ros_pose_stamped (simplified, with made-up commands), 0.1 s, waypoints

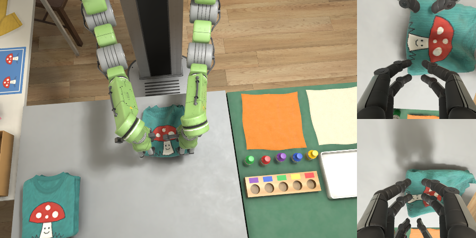R 550 -67 91, -1 12 -99, -100 -3 0, 21, tips 19 -18 147, 18 18 146, -18 18 147, -18 -18 147. L 559 72 90, 0 -13 -99, -100 -3 0, 20, tips 18 18 147, 18 -18 146, -18 -18 147, -18 18 147. Base. Camera 818 26 1179, -32 3 -95, 10 100 0
right_pose: {position: {x: 0.5504, y: -0.0671, z: 0.0906}, orientation: {x: -0.716, y: 0.695, z: 0.045, w: 0.041}}
right_gripper: {position: 0.0205}
right_thumb: {thumb_x: 0.0187, thumb_y: -0.0181, thumb_z: 0.1469}
right_index: {index_x: 0.0184, index_y: 0.0184, index_z: 0.1463}
right_middle: {middle_x: -0.0184, middle_y: 0.0176, middle_z: 0.1469}
right_ring: {ring_x: -0.0184, ring_y: -0.0175, ring_z: 0.1467}
left_pose: {position: {x: 0.5586, y: 0.0722, z: 0.0898}, orientation: {x: 0.717, y: -0.694, z: 0.047, w: 0.045}}
left_gripper: {position: 0.0200}
left_thumb: {thumb_x: 0.0183, thumb_y: 0.0179, thumb_z: 0.1465}
left_index: {index_x: 0.0184, index_y: -0.0182, index_z: 0.1464}
left_middle: {middle_x: -0.0184, middle_y: -0.0176, middle_z: 0.1469}
left_ring: {ring_x: -0.0184, ring_y: 0.0181, ring_z: 0.1466}
base: {forward: 0.0000, left: 0.0000, turn_left: 0.000}

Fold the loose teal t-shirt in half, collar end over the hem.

right_pose: {position: {x: 0.5507, y: -0.0670, z: 0.0883}, orientation: {x: -0.716, y: 0.695, z: 0.045, w: 0.041}}
right_gripper: {position: 0.0210}
right_thumb: {thumb_x: 0.0187, thumb_y: -0.0195, thumb_z: 0.1468}
right_index: {index_x: 0.0184, index_y: 0.0186, index_z: 0.1466}
right_middle: {middle_x: -0.0184, middle_y: 0.0169, middle_z: 0.1467}
right_ring: {ring_x: -0.0184, ring_y: -0.0168, ring_z: 0.1465}
left_pose: {position: {x: 0.5594, y: 0.0722, z: 0.0875}, orientation: {x: 0.717, y: -0.694, z: 0.047, w: 0.045}}
left_gripper: {position: 0.0208}
left_thumb: {thumb_x: 0.0183, thumb_y: 0.0177, thumb_z: 0.1465}
left_index: {index_x: 0.0184, index_y: -0.0184, index_z: 0.1466}
left_ring: {ring_x: -0.0184, ring_y: 0.0190, ring_z: 0.1467}
base: {forward: -0.0002, left: 0.0000, turn_left: 0.000}
